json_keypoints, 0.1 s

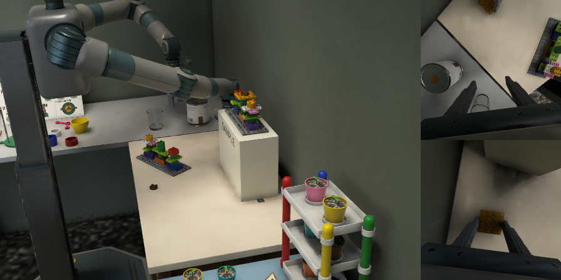R 701 53 21, 0 0 -100, -100 -6 0, 63. L 505 250 177, 0 -1 -100, -61 -79 1, 80. Base. Camera 109 -1808 911, 24 88 -41, 96 -28 -5
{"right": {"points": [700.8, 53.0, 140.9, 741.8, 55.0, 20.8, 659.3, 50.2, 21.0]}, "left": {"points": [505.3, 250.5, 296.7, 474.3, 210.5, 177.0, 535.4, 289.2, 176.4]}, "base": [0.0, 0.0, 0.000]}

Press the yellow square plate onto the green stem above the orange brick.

{"right": {"points": [678.1, 48.0, 176.9, 714.3, 51.5, 57.0, 642.0, 45.4, 56.9]}, "left": {"points": [504.9, 250.2, 297.0, 473.9, 210.4, 177.3, 535.0, 289.0, 176.8]}, "base": [0.1, -0.1, 0.000]}
